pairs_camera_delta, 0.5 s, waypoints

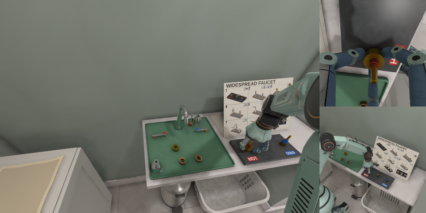R 430 194 642, 0 78 63, -21 62 -76, 33, tips 0 -24 144, 22 13 145, -21 12 145. Base. Camera 604, 0 -78 -63

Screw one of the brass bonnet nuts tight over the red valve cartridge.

position x=+0 y=+0 z=+0 rotation rx=-0.1 ry=-46.9 rz=-38.0 grip=-2 thumb thumb_x=+0 thumb_y=+0 thumb_z=+0 index index_x=-2 index_y=-1 index_z=+0 middle middle_x=+1 middle_y=+0 middle_z=+0 | base forward=+0 left=+0 turn_left=+0.0
